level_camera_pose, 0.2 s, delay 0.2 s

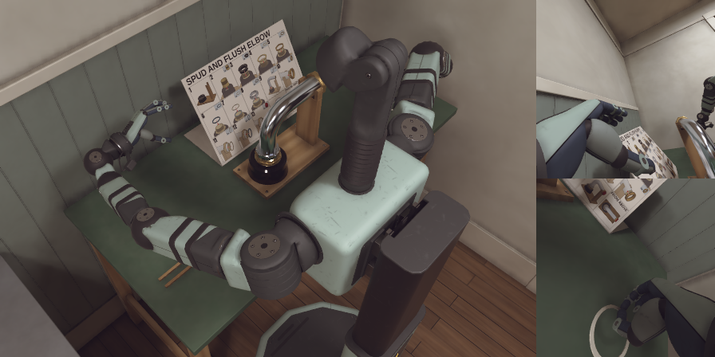R 399 1191 1272, 0 100 -5, -68 4 73, 0, tips 15 32 90, 16 45 91, 5 37 54, -8 36 48. L -264 946 929, 84 39 39, -5 76 -65, 76, tips 13 5 104, 18 -84 106, 3 -83 105, -10 -83 102. Base. Camera 2013, 0 79 62, 100 0 0
R600798568500600495432504573000t500500500i500500500m500500500r500500500 L434737482584539539495576435076t500500500i500500500m500500500r500500500 B500500500

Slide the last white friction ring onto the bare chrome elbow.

R586787562494594467460528587001t501503498i500496497 L434737482584539539496576435076i500501499r500501500
